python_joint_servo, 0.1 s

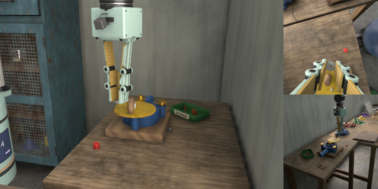R joints 5 21 118 -1 41 109, 647 -53 185, 0 -1 -100, -92 39 -1, 25. Torso joints 30. Base. Camera 877 -734 407, -22 93 -30, 97 23 1
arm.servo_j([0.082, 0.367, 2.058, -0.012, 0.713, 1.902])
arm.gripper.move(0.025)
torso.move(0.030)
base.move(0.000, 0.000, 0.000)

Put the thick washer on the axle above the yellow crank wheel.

arm.servo_j([0.027, 0.344, 2.008, -0.001, 0.791, 1.947])
arm.gripper.move(0.000)
